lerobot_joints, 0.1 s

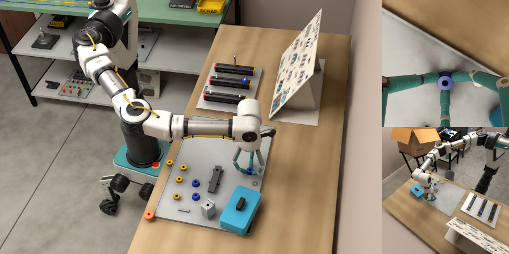R joints 82 39 -81 59 -98 88 -79, 672 -277 22, 0 0 -100, 14 -99 0, 20, tips 0 -17 198, 14 8 198, -14 8 199. Torso joints 357. Base. Camera 1021 -1274 1375, -34 60 -72, 91 40 -9
{"j1.pos": 81.8, "j2.pos": 39.4, "j3.pos": -81.3, "j4.pos": 59.1, "j5.pos": -98.1, "j6.pos": 87.7, "j7.pos": -78.7, "grip.pos": 12, "thumb_x.pos": 0.0, "thumb_y.pos": -17.1, "thumb_z.pos": 198.3, "index_x.pos": 14.2, "index_y.pos": 8.5, "index_z.pos": 198.3, "middle_x.pos": -14.0, "middle_y.pos": 7.8, "middle_z.pos": 198.5, "t1.pos": 357.1, "forward.pos": 0.0, "left.pos": 0.0, "turn_left.pos": 0.0}

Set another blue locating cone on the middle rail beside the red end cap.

{"j1.pos": 81.8, "j2.pos": 39.4, "j3.pos": -81.3, "j4.pos": 59.1, "j5.pos": -98.1, "j6.pos": 87.7, "j7.pos": -78.7, "grip.pos": 3, "thumb_x.pos": 0.0, "thumb_y.pos": -2.6, "thumb_z.pos": 194.0, "index_x.pos": -4.9, "index_y.pos": -2.5, "index_z.pos": 190.9, "middle_x.pos": 5.2, "middle_y.pos": -3.2, "middle_z.pos": 191.1, "t1.pos": 357.1, "forward.pos": 0.0, "left.pos": -0.2, "turn_left.pos": 0.0}
